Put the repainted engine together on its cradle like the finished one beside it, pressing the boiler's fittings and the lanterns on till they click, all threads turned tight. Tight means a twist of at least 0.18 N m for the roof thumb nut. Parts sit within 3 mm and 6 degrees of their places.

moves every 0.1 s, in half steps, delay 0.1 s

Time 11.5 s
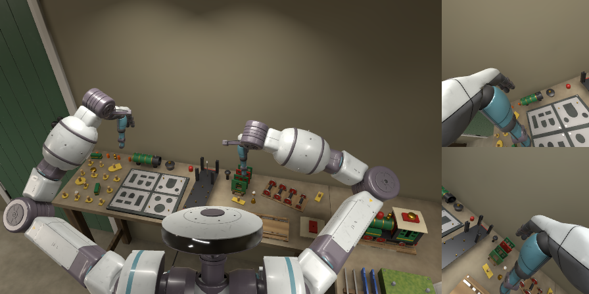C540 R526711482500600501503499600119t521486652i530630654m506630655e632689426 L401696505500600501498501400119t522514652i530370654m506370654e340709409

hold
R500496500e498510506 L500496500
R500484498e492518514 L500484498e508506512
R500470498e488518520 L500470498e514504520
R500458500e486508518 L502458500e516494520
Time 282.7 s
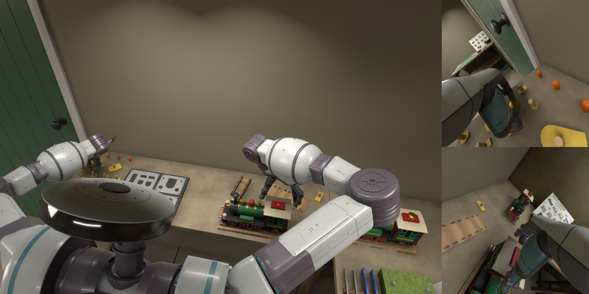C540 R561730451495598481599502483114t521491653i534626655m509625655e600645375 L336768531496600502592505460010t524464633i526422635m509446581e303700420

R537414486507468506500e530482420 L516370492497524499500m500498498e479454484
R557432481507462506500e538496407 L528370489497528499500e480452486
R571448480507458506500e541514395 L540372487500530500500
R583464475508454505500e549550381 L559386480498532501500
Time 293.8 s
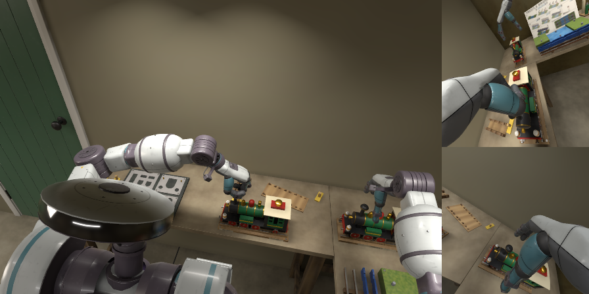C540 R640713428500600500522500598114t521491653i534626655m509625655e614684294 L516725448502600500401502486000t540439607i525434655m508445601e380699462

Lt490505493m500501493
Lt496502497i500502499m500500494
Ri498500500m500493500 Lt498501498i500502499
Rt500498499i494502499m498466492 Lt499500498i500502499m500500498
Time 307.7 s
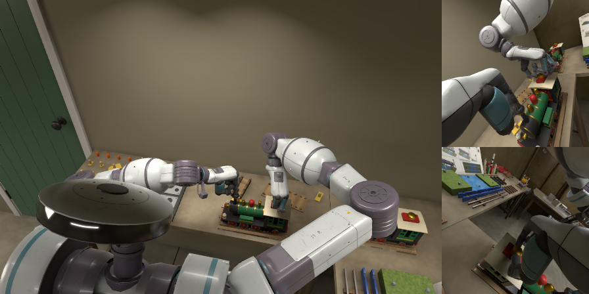C540 R559737446500600502497502400011t524536633i526578635m509556578e602658378 L515728455535593511422535448000t530445600i525439654m508446593e367723452

hold
L503528503i500504499
R503504501 L503518503
R503500501498500501500 L503508503i501507498
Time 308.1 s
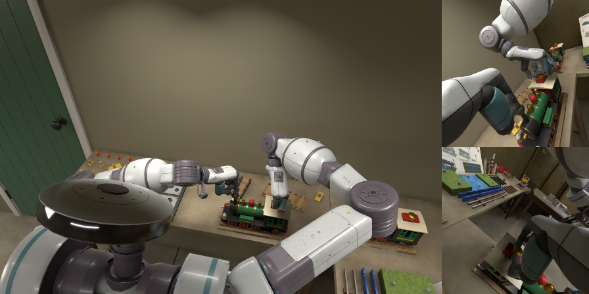C540 R559737446500600502497502400010t524536633i526578635m509556578e602658378 L515728455535593511422535447000t530445600i526439654m508446593e367723452

L503496503i500503499
L499480503e502478510
L486456503e492464512
L466438506i500501500e471456509
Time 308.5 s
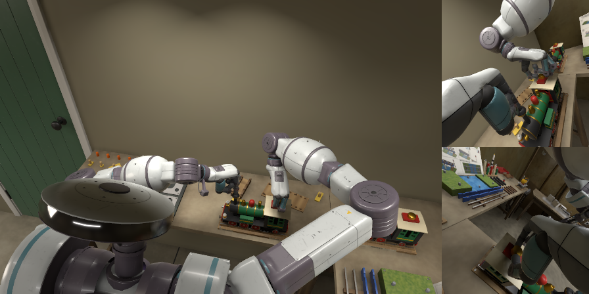C540 R559737446500600501497501400010t524536633i526578635m509556578e602658377 L514724455534594510422534447000t530445600i526440654m508446593e367719454

L429442516e431458494
L393462523i500501500e390468475
L372486529e366478456
L375506526e366486444
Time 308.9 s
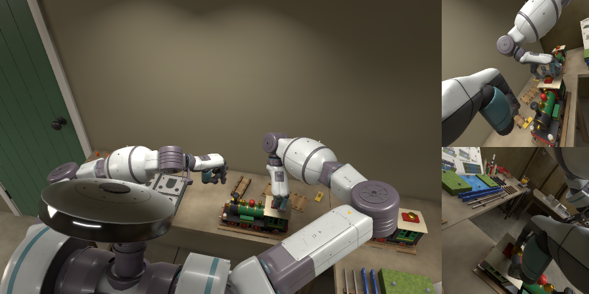C540 R559737446500600501497501400010t524536633i526578635m509556578e602658377 L495716459534594511422534447000t530445600i526441654m508446593e348712450

L405526521
L440536512
L473530508
hold
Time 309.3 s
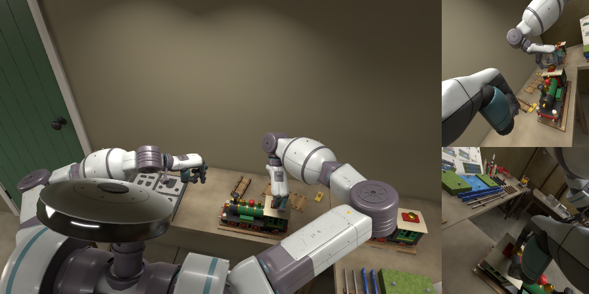C540 R559737446500600501497501400010t524536633i526578635m509556578e602658378 L481721462534594510422534447000t530445600i526441653m508446593e332713441

L501502502
hold
hold
hold
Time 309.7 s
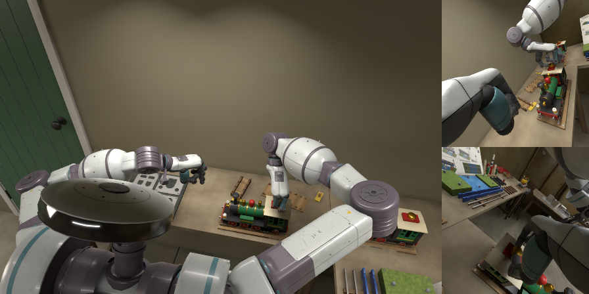C540 R559737446500600501497501400010t524536633i526578635m509556578e602658378 L481721462533594510422534447000t530445600i526441653m508446593e332713441

hold
R499504503
hold
hold
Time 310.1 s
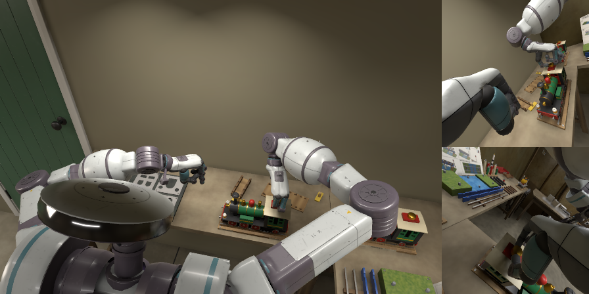C540 R559737446500600501497501400010t524536633i526578635m509556578e602658378 L481721462533594510422534447000t530445600i526441653m508446593e332713441

hold
Rt501509497i502490495
Rt501508498i502491496
R501502502498500501500t501507498i502492496
Ri501492497
Ri501493497
Rt501506498
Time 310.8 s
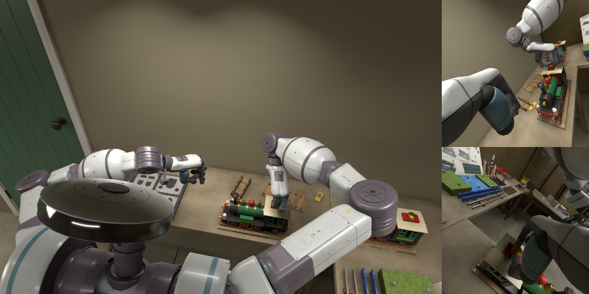C540 R559737446500600500497500400011t524536633i527579635m509556578e602658378 L481721462533594510422534447000t530445600i526441653m508446593e332713441

R501502502500504500500i501493497
R501502502500526500500
R501502502500552500500
R501502504500580500500e519512465
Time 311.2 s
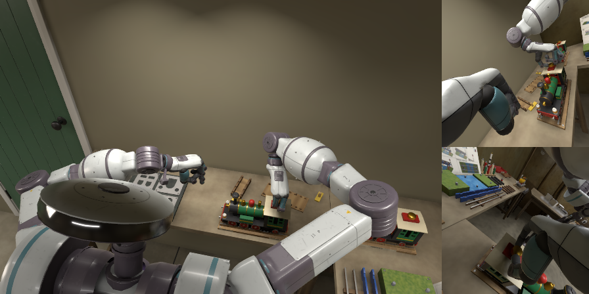C540 R559737446500600500485500401011t524536633i526579635m509556578e603659376 L481721462533594510422534447000t530445600i526441653m508446593e332713441

R501502504500602500500
R501502504500612500500e533516430
R501502504500612500500
R501502504501608502500e535512406
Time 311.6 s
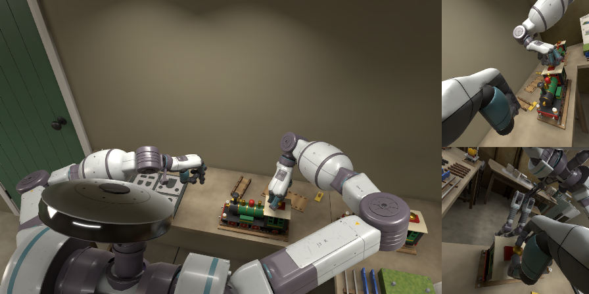C540 R559737447501600500425501434011t525536633i526579635m509556578e609662364 L481721462533594510422534447000t530445600i526441653m508446593e332713441

R503502501501602502500
R503502501503592501500
R503502501503582501500
R503502501503574501500t500506499e516514419
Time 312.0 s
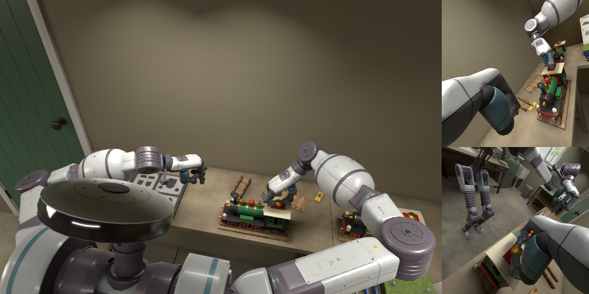C540 R560737447501600499400501497011t525536633i526578635m509556578e614666346 L481721462533594510422534447000t530445600i526441653m508446593e332713441

R503502501501570502500
R503502501501564502500i501494498
R502502499503560501500
R502502499502558499500
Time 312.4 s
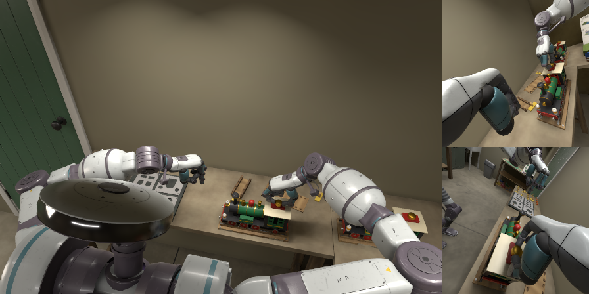C540 R560737447500600499410501543011t524536633i527578635m509556578e616668332 L481721462533594510422534447000t530445600i526441653m508446593e332713441

R500502500502558499500
R500502500502556499500
R502502499502556499500
R502502499500556500500
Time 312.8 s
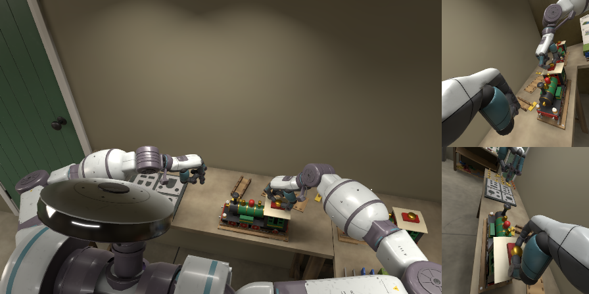C540 R560737447501600500434501575011t524536633i527578635m509556578e617671323 L481721462533594510422534447000t530445600i526441653m508446593e332713441

R502502499500554500500
R502504499502554499500
R500504500502554499500
R500502500500554500500
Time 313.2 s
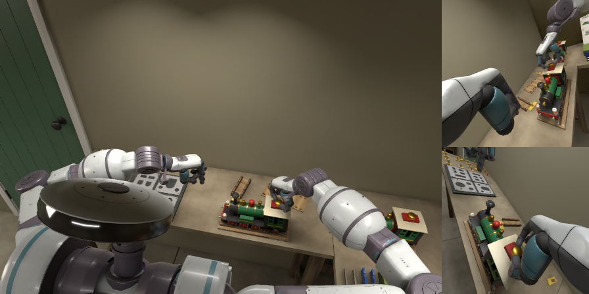C540 R560737446500600500468500595011t524536633i527578635m509556578e617673319 L481721462533594510422534447000t530445600i526441653m508446593e332713441

R502502499500554500500
R502504499500554500500
R500504500501556497500
R500504500499558498500e497484533
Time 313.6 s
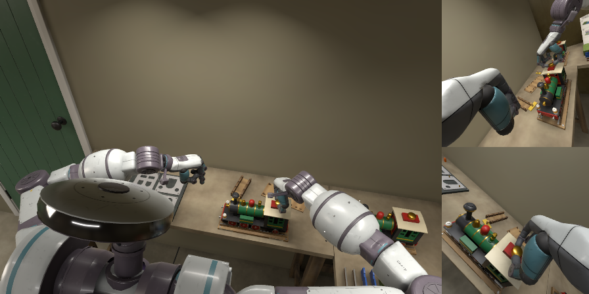C540 R561737446499600500505500600011t523535633i527578635m509556578e617673321 L481721462533594510422534447000t530445600i526441653m508446593e332713441

R500504500499558498500
R500504500499562498500
R499504498497566499500t502506498e493470567
R499504498497572499500
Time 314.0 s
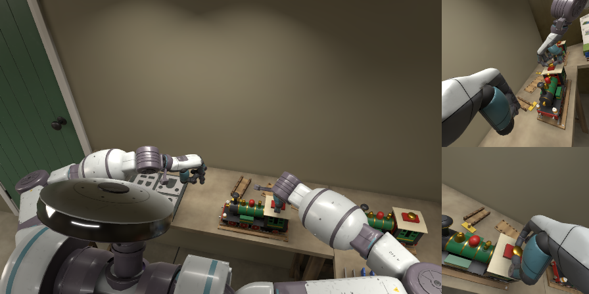C540 R560737446499600501546499589011t523536633i527578635m509556578e617669330 L481721462533594510422534447000t530445600i526441653m508446593e332713441

R499502498497580497500
R497502499497586497500e477460614
R497502499497592497500
R497502499497592497500e463454617
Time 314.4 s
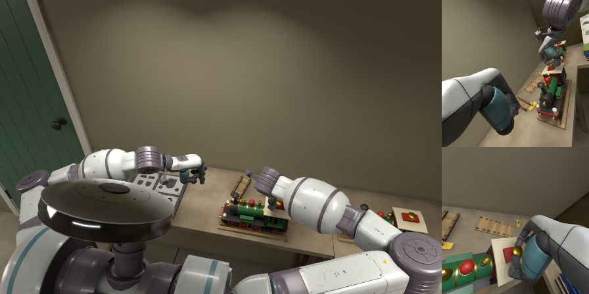C540 R560737446499600501587500550011t524535633i527578635m509556578e613662350 L481721462533594510422533447000t530445600i526441653m508446593e332713441

R497502499497592497500
R497502499495590498500e460474598
R497502499495588498500
R498502501496576500500e469484565
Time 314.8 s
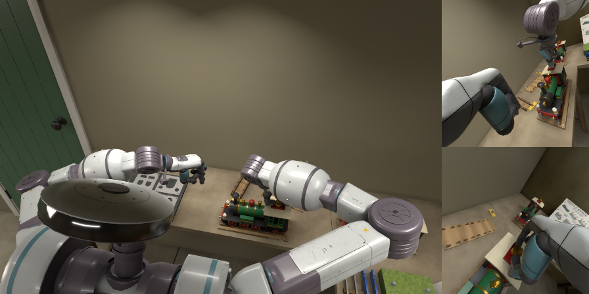C540 R560737445499600502599501488011t524536633i527578635m509556578e606657368 L481721462533594510422534447000t530445600i526441653m508446593e332713441

R498502501496560500500
R498500501496536500500
Re491496516
L500500500
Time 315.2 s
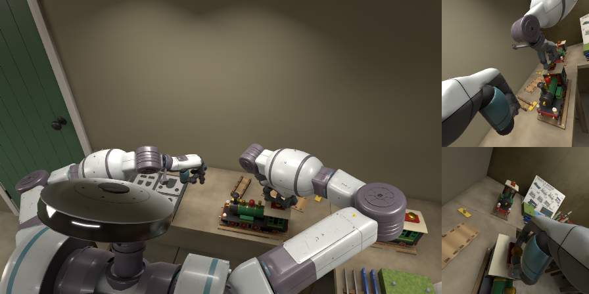C540 R560737446500600501589500454011t524536633i527578635m509556578e603656374 L481721462533594510422534447000t530445600i526441653m508446593e332713441

hold
Rt502505498i500496498
Rt501502500i500498500
Rt500499500i501500500
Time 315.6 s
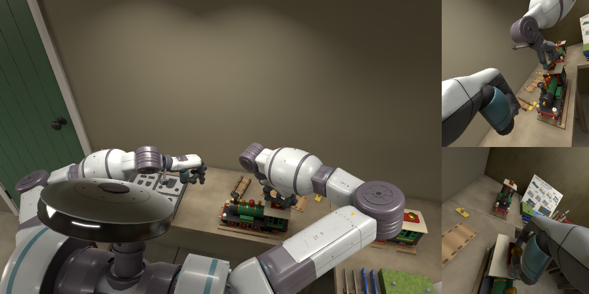C540 R560737445500600500589500454011t524536633i526579635m509556578e603655374 L481721462533594510422534447000t530445600i526441653m508446593e332713441

Ri500501500
Rt500499500
Rt500499500i500501500
Rt500496501i500503500
Rt500495501i500504500
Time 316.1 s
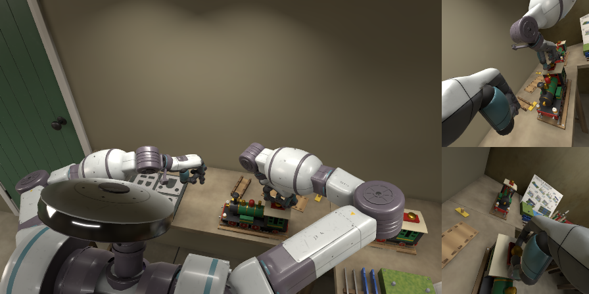C540 R560737446500600500589500454015t524533633i526581635m509556578e603655374 L481721462533594510422534447000t530445600i526441653m508446593e332713441

Rt500497500m500500501
Rt500500499i499502500m500499506
Rt500502499m500498509
R500496500m500498509e497486499
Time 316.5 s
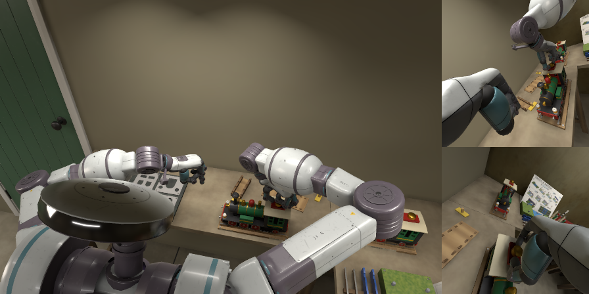C540 R560737446500600500589500454018t524531633i526584635m509554584e603655374 L481721462533594510422534447000t530445600i526441653m508446593e332713441

R499492498500496500500m500500507e495474498
R499492498500476500500m500501505e501470485
R500496500500450500500e510482470
R504502499500422500500m500500502
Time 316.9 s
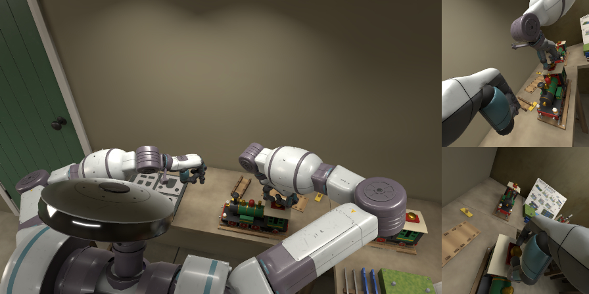C540 R559736446500600500595500470017t524532633i525585635m509554592e603651372 L481721462533594510422533447000t530445600i526441653m508446593e332713441

R504500500501400502500
R506502498501390502500
R504500499503388501500e548540373
R502500499503388503500
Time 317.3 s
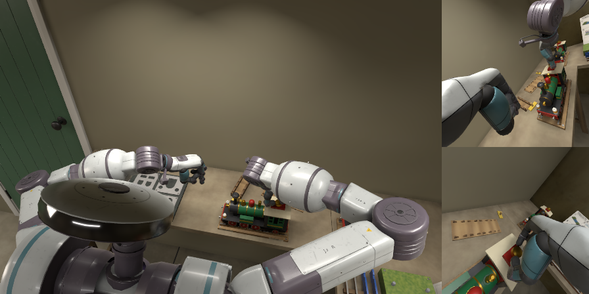C540 R560736446500600499591500541017t524532633i525585635m509554592e611656353 L481721462533594510422534447000t530445600i526441653m508446593e332713441

R501498502503392503500
R503502501503400503500e526574375
R503500503503410503500
R503500503503418503500
